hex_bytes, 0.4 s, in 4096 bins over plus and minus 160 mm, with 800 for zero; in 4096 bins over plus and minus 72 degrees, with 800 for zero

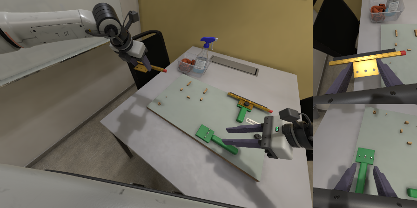R 294 428 185, -46 82 34, 60 0 80, 50. L -70 298 494, 24 82 52, 89 3 -46, 69. Base. Camera 524, 0 77 64, 100 0 0

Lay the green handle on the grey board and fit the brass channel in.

7477D899C7E7800823A3E8008008008008008008A2800800800
